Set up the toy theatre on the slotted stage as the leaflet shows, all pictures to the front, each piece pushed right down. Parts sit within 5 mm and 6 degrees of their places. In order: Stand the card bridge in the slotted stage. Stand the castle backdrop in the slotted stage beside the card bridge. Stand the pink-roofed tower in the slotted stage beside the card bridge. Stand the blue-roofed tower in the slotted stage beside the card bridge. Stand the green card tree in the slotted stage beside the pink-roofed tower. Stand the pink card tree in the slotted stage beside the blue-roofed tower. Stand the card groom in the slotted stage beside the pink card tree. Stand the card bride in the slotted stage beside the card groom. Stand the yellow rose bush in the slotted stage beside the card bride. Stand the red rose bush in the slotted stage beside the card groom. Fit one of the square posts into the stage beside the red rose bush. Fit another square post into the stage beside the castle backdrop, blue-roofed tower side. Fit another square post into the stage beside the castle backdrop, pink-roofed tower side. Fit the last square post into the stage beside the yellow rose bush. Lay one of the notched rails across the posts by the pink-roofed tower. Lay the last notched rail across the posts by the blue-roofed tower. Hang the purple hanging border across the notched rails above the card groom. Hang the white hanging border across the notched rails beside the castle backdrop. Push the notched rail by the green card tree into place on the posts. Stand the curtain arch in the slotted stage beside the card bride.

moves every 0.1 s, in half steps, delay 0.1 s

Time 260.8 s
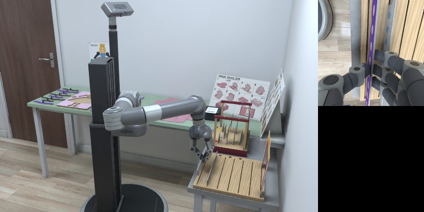C521 R556695580518598494593481467000t500489675i530510677m500509678r470508678e449642564

R512402521e523438512
R516402530501500502500e531438514
R520406537e538440517
R525410543501500502500e544440520
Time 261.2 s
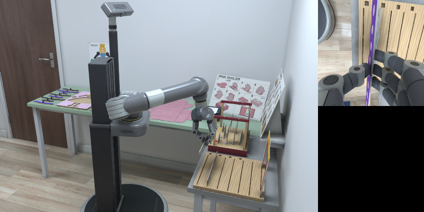C521 R559675585517598494593482467000t500489675i530510677m500509678r470508678e455628567

R529416550500500504500e550442522
R534424557
R537434566502500503500
R540442572503500505500
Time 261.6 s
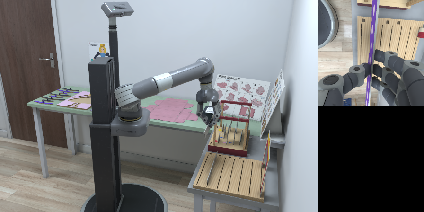C521 R566657597514599495593485467000t500489675i530510677m500509678r470508678e467615573

R544454579502500508500e577460536
R547464584503500510500e583470539
R551476586503500510500e585474545
R550486589503500510500e584478548
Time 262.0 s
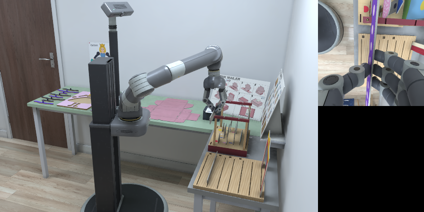C521 R577647618507600497594493466000t500489675i530510677m500509678r470508678e486607583

R550494589505500509500e584486548
R550502589505500509500e582496549
R549514587505500509500e582504549
R549522587504500507500e578510549
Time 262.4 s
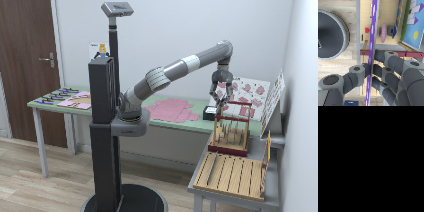C521 R587647635500600500594501466000t500489675i530510677m500509678r470508678e504605594

R548526585503500505500e575518549
R546530582502498503500e570522547
R541532573e558522543
R533530560500500500500e545522534
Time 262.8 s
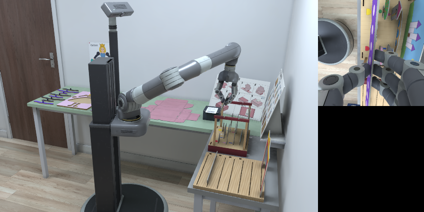C521 R597653654494600502594506467000t500489675i530510677m500509678r470508678e520609606

R521530536
R511532519502500499500
R504534507
R501532502
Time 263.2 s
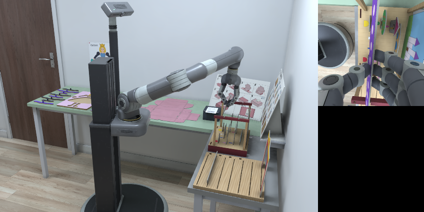C521 R602661662494600502594506467000t500489675i530510677m500509678r470508678e525613608

R500520500
hold
hold
hold
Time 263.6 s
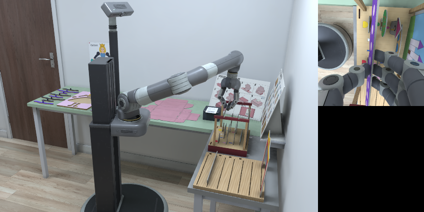C521 R602664662494600502594506467000t500489675i530510677m500509678r470508678e525615607

R499506498502498503500
R499514498502496508500t500518491r500488494
R500514500
R501508502
